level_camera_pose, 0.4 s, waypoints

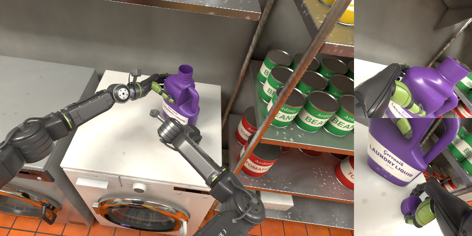R 92 763 489, -1 100 0, 73 0 68, 49, tips 16 15 124, 24 77 125, 6 80 125, -10 40 64, -21 39 57. L 37 631 649, 92 38 -4, -5 0 -100, 96, tips 15 12 123, 21 -114 120, 4 -107 124, -13 -104 122, -28 -96 107. Camera 791, 6 78 63, 100 -8 0
R523691372499600500573500568049t500500500i500500500m500500500r500500500l500500500 L509658412592538496495500400096t500500500i500500500m500500500r500500500l500500500

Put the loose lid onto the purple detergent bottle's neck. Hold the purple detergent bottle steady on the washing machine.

R523691372499600500573500568034t500515498i499493500m499489498r500500495l500500496 L509658412592538495495500400088t500493502i500504502m500501500r500499500l500492496
